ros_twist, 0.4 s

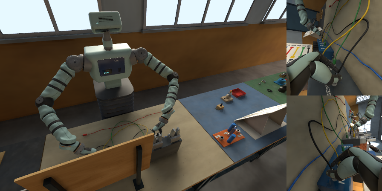R 547 -239 52, 55 2 -84, 0 100 3, 4, tips 13 28 105, 13 53 105, 5 37 62. L 545 182 72, 55 -2 -84, -1 100 -2, 3, tips 13 -28 105, 14 -49 106, 5 -37 62. Base. Camera 957 -119 863, -71 30 -64, 37 93 3

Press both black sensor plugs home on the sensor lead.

right_twist: {linear: {x: -0.001, y: 0.000, z: 0.002}, angular: {x: 0.00, y: 0.00, z: 0.00}}
right_gripper: {position: 0.001}
right_thumb: {thumb_x: -0.001, thumb_y: 0.002, thumb_z: 0.000}
right_index: {index_x: 0.000, index_y: -0.009, index_z: 0.000}
right_middle: {middle_x: 0.000, middle_y: 0.000, middle_z: 0.000}
left_twist: {linear: {x: -0.001, y: 0.000, z: 0.000}, angular: {x: 0.00, y: 0.01, z: 0.00}}
left_gripper: {position: 0.000}
left_thumb: {thumb_x: 0.000, thumb_y: -0.010, thumb_z: -0.002}
left_index: {index_x: 0.001, index_y: 0.010, index_z: -0.003}
left_middle: {middle_x: 0.000, middle_y: 0.000, middle_z: 0.000}
cmd_vel: {linear: {x: 0.000, y: 0.000}, angular: {z: 0.000}}
